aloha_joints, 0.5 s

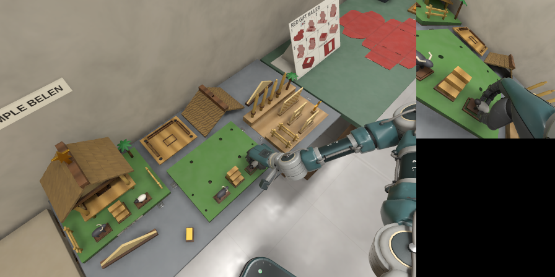R joints 67 90 -107 125 11 -50 89, 400 -377 60, 7 -11 -99, 96 -27 10, 18, tips 15 29 124, 24 62 125, 6 62 125, -10 41 59, -20 38 54. Torso joints 739. Base. Camera 335 32 897, 29 -42 -86, -84 -54 -2
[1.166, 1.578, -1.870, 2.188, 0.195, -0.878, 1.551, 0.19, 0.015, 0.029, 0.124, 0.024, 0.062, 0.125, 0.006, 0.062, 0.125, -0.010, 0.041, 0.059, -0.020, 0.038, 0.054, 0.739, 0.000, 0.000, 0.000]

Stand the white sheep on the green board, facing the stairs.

[1.174, 1.576, -1.852, 2.156, 0.329, -0.823, 1.465, 0.03, 0.016, 0.040, 0.121, 0.023, 0.056, 0.123, 0.006, 0.056, 0.123, -0.010, 0.041, 0.058, -0.020, 0.038, 0.054, 0.739, 0.000, 0.000, 0.000]
